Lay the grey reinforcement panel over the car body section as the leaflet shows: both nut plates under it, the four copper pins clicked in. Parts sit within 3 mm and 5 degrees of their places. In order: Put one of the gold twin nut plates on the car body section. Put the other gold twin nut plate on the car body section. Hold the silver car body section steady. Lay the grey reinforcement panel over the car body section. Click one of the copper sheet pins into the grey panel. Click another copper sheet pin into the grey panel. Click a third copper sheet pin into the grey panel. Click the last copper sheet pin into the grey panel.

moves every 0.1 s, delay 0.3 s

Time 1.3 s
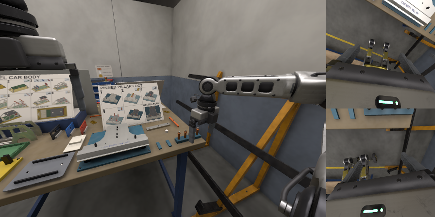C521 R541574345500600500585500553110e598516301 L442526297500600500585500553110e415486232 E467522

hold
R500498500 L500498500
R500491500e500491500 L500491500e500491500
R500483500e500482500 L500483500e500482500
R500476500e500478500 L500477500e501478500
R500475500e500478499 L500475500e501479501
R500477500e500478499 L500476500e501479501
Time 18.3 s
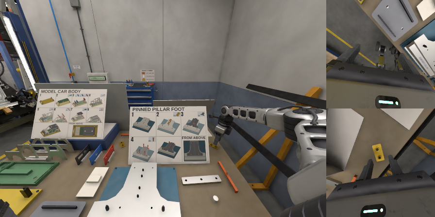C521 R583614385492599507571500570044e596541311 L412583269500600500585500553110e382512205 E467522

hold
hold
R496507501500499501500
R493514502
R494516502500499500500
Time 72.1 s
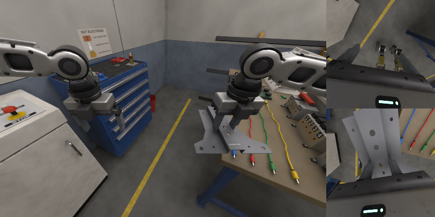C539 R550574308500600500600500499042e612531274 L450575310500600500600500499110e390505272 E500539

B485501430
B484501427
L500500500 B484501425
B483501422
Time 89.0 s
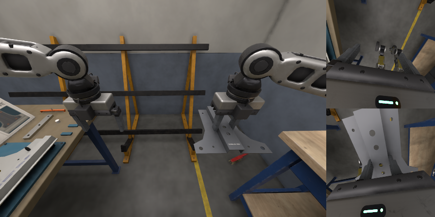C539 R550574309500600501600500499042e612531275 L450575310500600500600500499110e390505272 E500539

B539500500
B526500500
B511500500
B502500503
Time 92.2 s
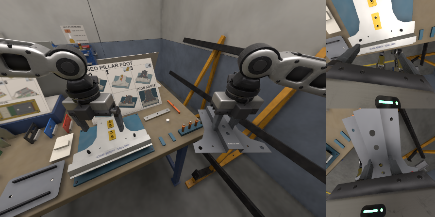C539 R549574309500600500600500499042e612531275 L449575309500600500600500499110e389505272 E500539

B516501555
B515501550
B513500545
B511500539
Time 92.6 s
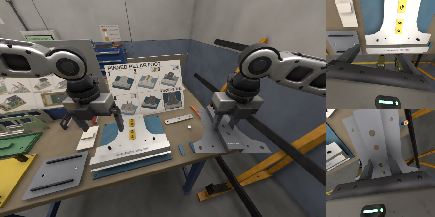C539 R549574309500600500600500499042e612531275 L449575309500600500600500499110e389505272 E500539

R501499499 L501500500 B509500532
B508500525
B506500519
B504500512
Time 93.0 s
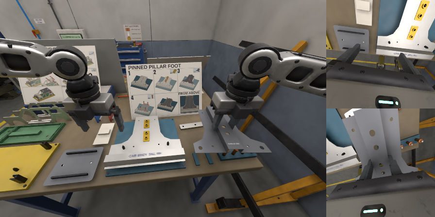C539 R549574309500600500600500499042e612531275 L449575309500600500600500499110e389505272 E500539

R500498499 L501499499 B502500506
hold
hold
hold
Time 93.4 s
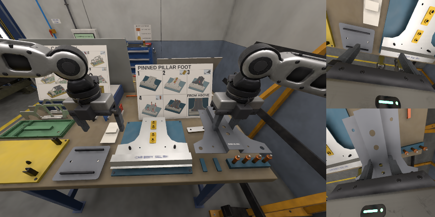C539 R549575309500600500600500499042e612531275 L450575309500600500600500499110e390505272 E500539

R500498500 L499500500
hold
hold
R486498504 L490500498
R470498508 L479501496
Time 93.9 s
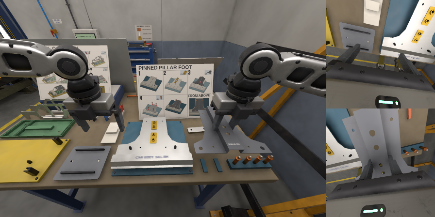C539 R549574309500600500600500499042e612531275 L450575309500600500600500499110e390505272 E500539

R457499511500499500500 L468501494e476519478
R451499513 L461501493e473525472
R448498513 L459501493
R448498513 L461501493
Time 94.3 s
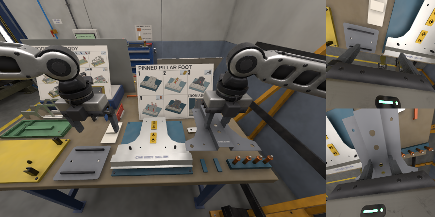C539 R541574311500600500600500499042e608530280 L444575308500600500600500499110e386507269 E500539

R448498514 L468501494
R448499514500499501500 L477501496
R449500514e453497515 L488501498
R452503513e453495511
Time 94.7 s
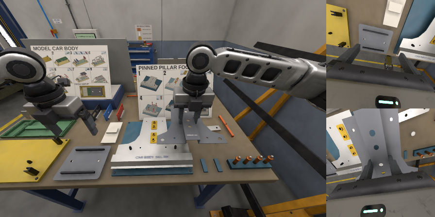C539 R519574317500600500600500500042e589529294 L427576306500600500600500499110e376517256 E500539

R458509512501499500500
R466516509 L500499500
R479523506
R491527503
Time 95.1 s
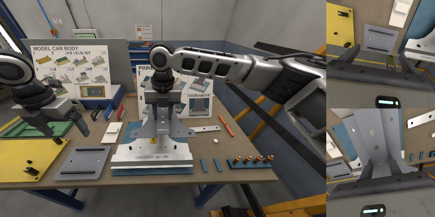C539 R497576323500600500600500501042e568528301 L422576305500600500600500499110e373521252 E500539

R498528501
R500527500
R501523500
R501519500
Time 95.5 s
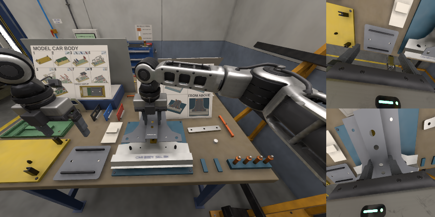C539 R489587326500600500600500501042e557533303 L422576305500600500600500499110e373521252 E500539

R501515500
R500512500
R500511500
R500510499
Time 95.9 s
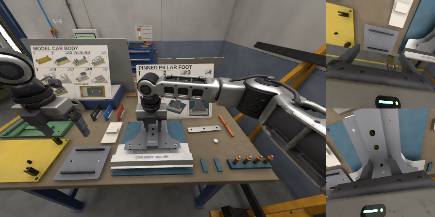C539 R489597326500600500600500501042e557539303 L422576305500600500600500499110e373521252 E500539

R500506500
hold
hold
hold
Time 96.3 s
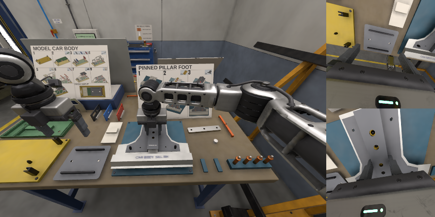C539 R489602326500600500600500501042e557542302 L422576305500600500600500499110e373521252 E500539

R500502499500500500514
hold
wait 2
R500492500e502492500
R500479501
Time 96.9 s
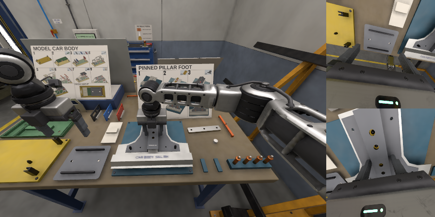C539 R489603326500600500600500501056e557543302 L422576305500600500600500499110e373521252 E500539

R506467499
R515460494
R527465490
R539479486
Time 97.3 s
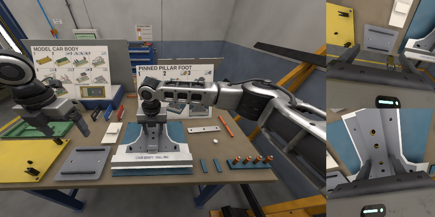C539 R489599326500600500600500501056e557540303 L422576305500600500600500499110e373521252 E500539

R547492483e549493489
R549498482
R549500482
R550500481
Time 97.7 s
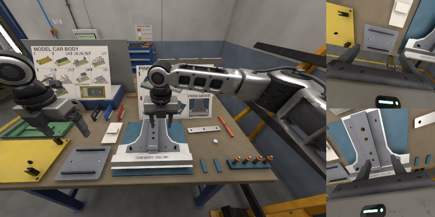C539 R500586322500600501600500502056e570534301 L422576305500600500600500499110e373521252 E500539

R550501481
R550501482
R550501482
R550501481
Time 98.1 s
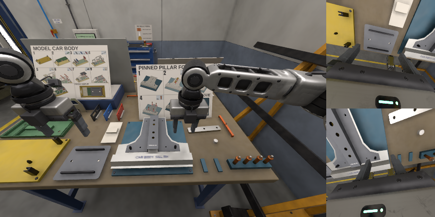C539 R522584313500600501600500501056e591533293 L422576305500600500600500499110e373521252 E500539

R549500481
R549500482e534499453
R547505483e529499452
R542512484
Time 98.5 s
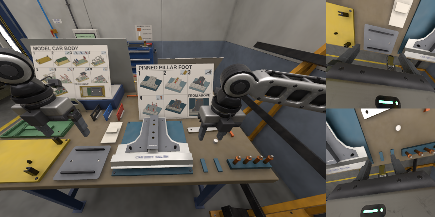C539 R543584305499600501600501501056e610534277 L422576305500600500600500499110e373521252 E500539

R531518488499500499500
R516524494
R505521499
R501510500
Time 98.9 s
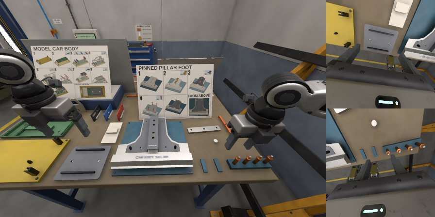C539 R564587297499600501600501501056e623535256 L422576305500600500600500499110e373521252 E500539

hold
hold
hold
hold
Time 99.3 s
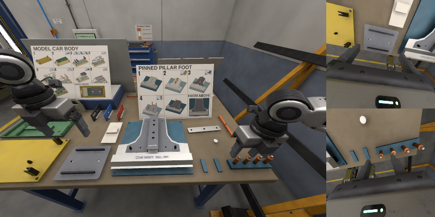C539 R568595295500600500600500502056e625537252 L422576305500600500600500499110e373521252 E500539

hold
hold
R500500500500500500464
hold
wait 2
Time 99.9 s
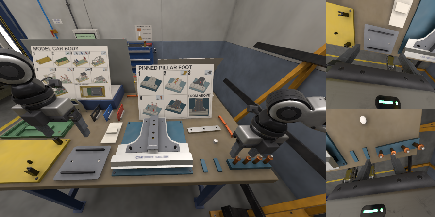C539 R568594296500600500600500501051e625537252 L422576305500600500600500499110e373521252 E500539

R500503501
R501509501
R501513501
R501513500
R500509500
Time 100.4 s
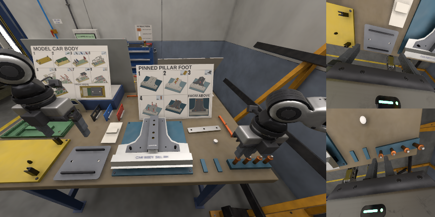C539 R568595296500600500600500501020e625537252 L422576305500600500600500499110e373521252 E500539

hold
hold
hold
R500500500500500501480
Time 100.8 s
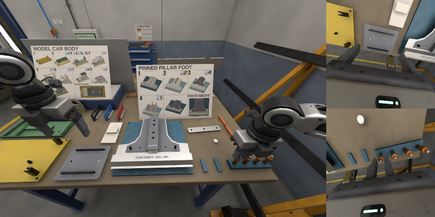C539 R568600296500600500600500502020e625539252 L422576305500600500600500499110e373521252 E500539

hold
hold
hold
R500492500
R500479500
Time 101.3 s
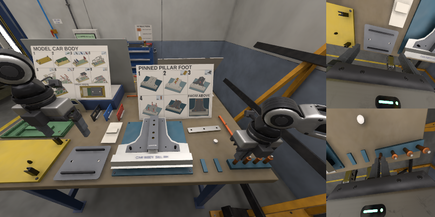C539 R568600296499600500600501501006e625539251 L422576305500600500600500499110e373521252 E500539

R498466501
R493456504
R483457509
R471466516e482485538
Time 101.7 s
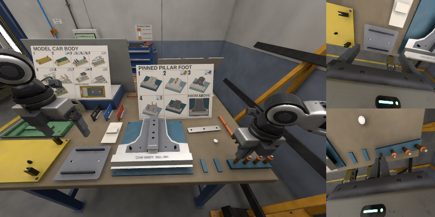C539 R568596296499600500600501501006e625538251 L422576305500600500600500499110e373521252 E500539

R461478522e475487547
R456490524e469491548
R454498525e466496545
R454500526
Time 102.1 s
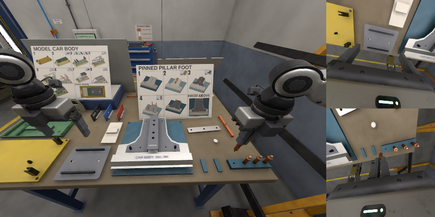C539 R561578300499600500600501501006e621532261 L422576305500600500600500499110e373521252 E500539

R454500525
R454500525501501500500
R454501526
R454501526
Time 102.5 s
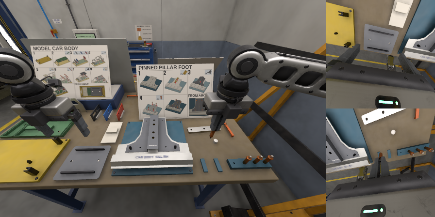C539 R541575311500600499600500502006e606529281 L422575305500600500600500499110e373521252 E500539

R455501526
R455501526e452496518
R455501526e451494514
R454500526
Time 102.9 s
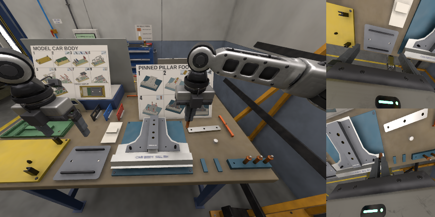C539 R521575322500600499600500501006e587529295 L422576305500600500600500499110e373521252 E500539

R454500526
R454500526
R457505525
R461513523
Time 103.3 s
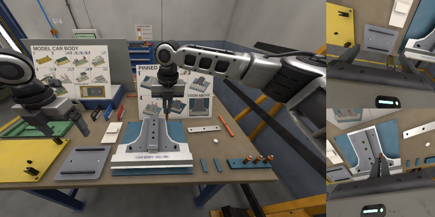C539 R501576334500600499600500500006e565527302 L422576305500600500600500499110e373521252 E500539

R472520518
R487525510
R497521504
R501511502
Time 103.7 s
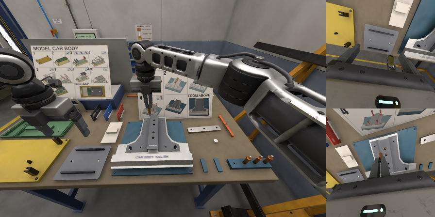C539 R482578344500600499600500501006e539529301 L422576305500600500600500499110e373521252 E500539

hold
R500500500
hold
hold
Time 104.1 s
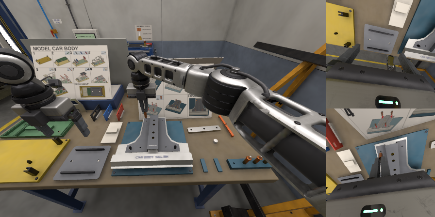C539 R478586347500600500600500501006e533533300 L422576305500600500600500499110e373521252 E500539

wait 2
R500506500
R500512499
R500513499
R500510500
R500510500
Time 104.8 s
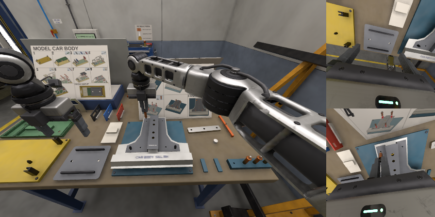C539 R479587347500600500600500501006e534534300 L422576305500600500600500499110e373521252 E500539

R500512500
R500513500
R500516500
R500513500
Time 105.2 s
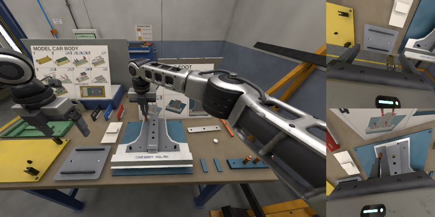C539 R478591347500600500600500501006e534536300 L422576305500600500600500499110e373521252 E500539

hold
R500509500
R500506500e500498500
R500503500e500498500
